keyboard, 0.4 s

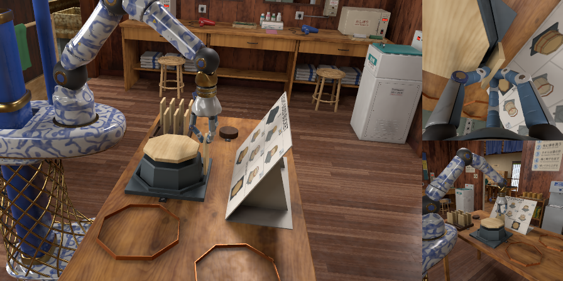R 13 528 1045, 5 100 0, 99 -5 -11, 3, tips 0 -13 146, 6 6 144, -4 6 145. Base. Camera 684, 2 45 89, 100 -5 0

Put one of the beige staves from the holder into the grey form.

> d1 f5 j1 z18
